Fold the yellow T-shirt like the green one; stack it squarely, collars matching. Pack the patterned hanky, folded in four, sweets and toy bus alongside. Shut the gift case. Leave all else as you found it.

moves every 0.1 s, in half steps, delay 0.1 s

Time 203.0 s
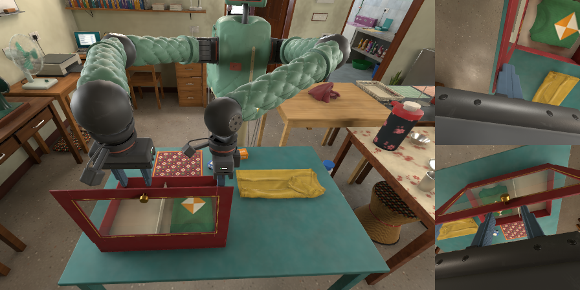C539 R458596332499599512400499495046e418550446 L509614341501599485495515599000e601544438

R489490577493500498500
R491492576494502500505
R492492578494502500500
R489492577491500499504
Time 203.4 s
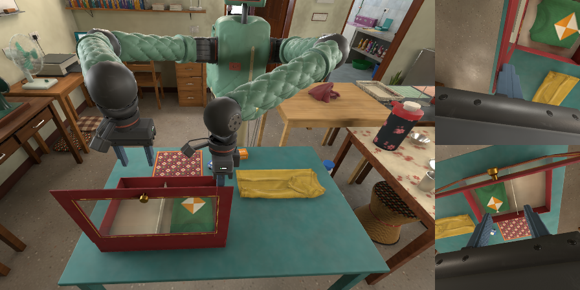C539 R455595348499600506400499495056e401549458 L509614341501599485495515599000e601544438

R488492578493500498500e449508544
R488494578494500500510e454504545
R493506582
R498520585500500500510
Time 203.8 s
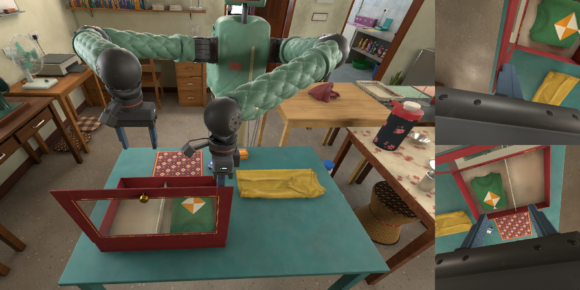C539 R452594363499600500400499495070e386549470 L509614341501599485495515599000e601544438

R499528589
R499528589500500500510
R499528589e463524542
R499528589502500499510e466518543
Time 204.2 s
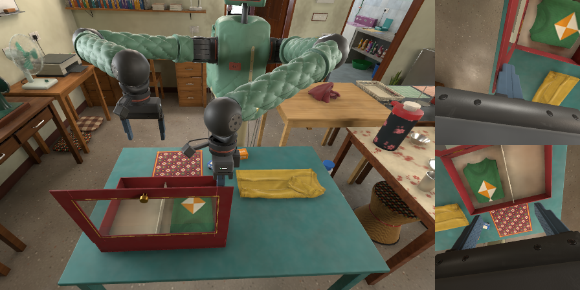C539 R451602383499600500400499495090e373554484 L509614340501599485495515599000e601544438

R499526589
R500526590502500499510
R499528589
R498526583
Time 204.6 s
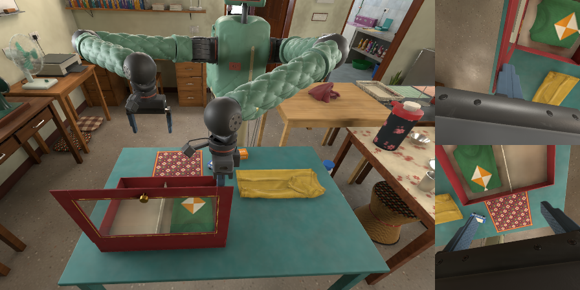C539 R450607399499600500400499495110e367557493 L509614341501599485495515599000e601544438

R500514552
R503504522
hold
hold
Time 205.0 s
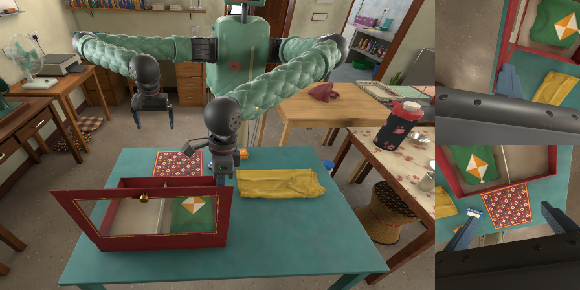C539 R449611408500600501400500495110e363561500 L509614341501599485495515599000e601545438

L504498492
L503498484
L502498480
L503498482
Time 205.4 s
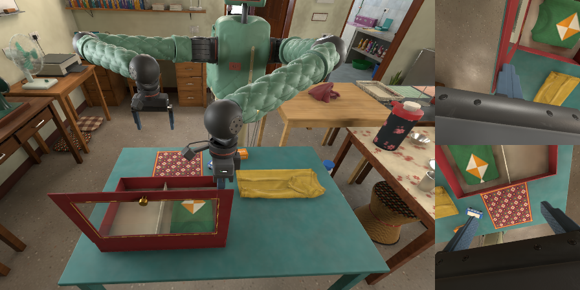C539 R449610408500600501400500495110e362561500 L509615337501599485495515599000e598546437

L504498488
hold
hold
hold
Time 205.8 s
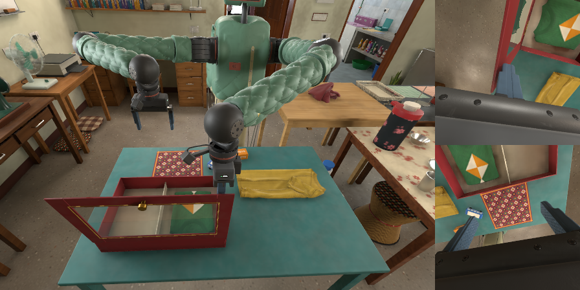C539 R449610408500600501400500495110e363561500 L510615335501599485495515599000e597548437

L502496499
L502496493
L501496491
L503496491
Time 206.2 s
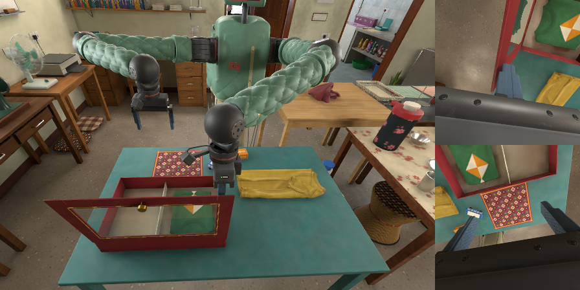C539 R449610408500600501400500495110e363561500 L509615334501599485495515599000e595549437

L504496494
hold
R503494503
hold
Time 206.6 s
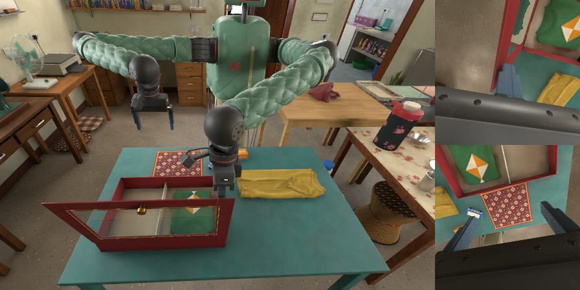C539 R449610408500600501400500495110e363561500 L510615333501599485495515599000e595549437

hold
L502496499
L502496493
L503496491
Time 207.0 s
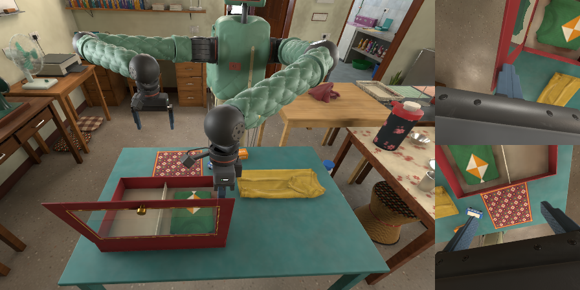C539 R449610408500600501400500495110e363561500 L510615332501599485495515599000e594549437

L504496492
hold
L504498499
hold
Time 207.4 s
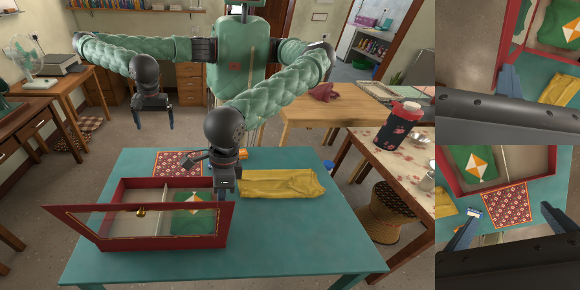C539 R449610408500600501400500495110e363561500 L510614331501599485495515599000e592550437

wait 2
L504500505
L504500507
L504500507
L502498508498500501500
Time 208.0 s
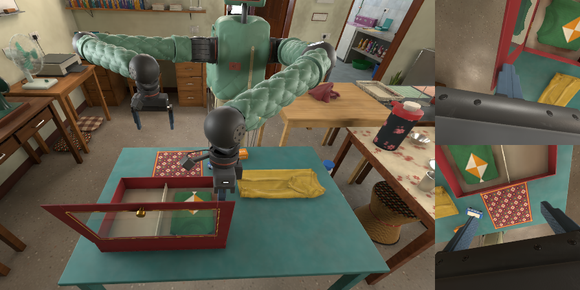C539 R449610408500600501400500495110e363560499 L510615331501599485495515599000e593550437

L502496508
L503496510
L503496510
L504498511e472514499
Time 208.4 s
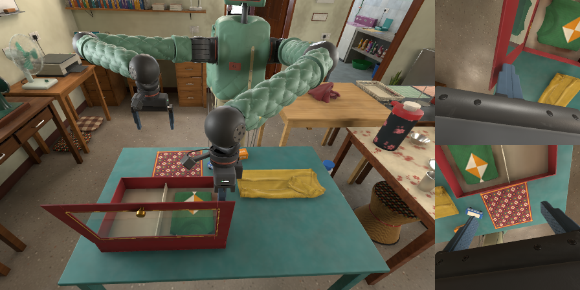C539 R449610408500600501400500495110e363561500 L510615332501599485495515599000e595550437

L504498511
L502496514
L503496516
L503496516
